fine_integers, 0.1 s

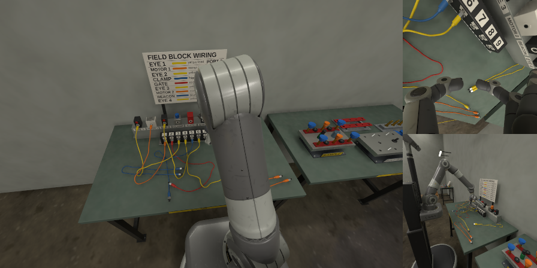R 587 -26 157, 14 -23 -96, 62 -74 27, 24, tips 0 -25 158, 30 124 157, 0 22 160, -30 124 157. Base. Head -8 47. Camera 19 146 815, 67 -9 -73, -14 -99 0
58702,-2583,15679,26970,9774,761,2408,0,-2520,15795,3034,12443,15722,0,2217,16032,-3034,12448,15686,0,0,0,-1379,8215

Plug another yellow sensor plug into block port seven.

56799,-7374,14258,28735,4435,-401,2429,0,-2509,15803,3034,12477,15744,0,2207,16040,-3034,12452,15680,4,0,1,-1376,8217
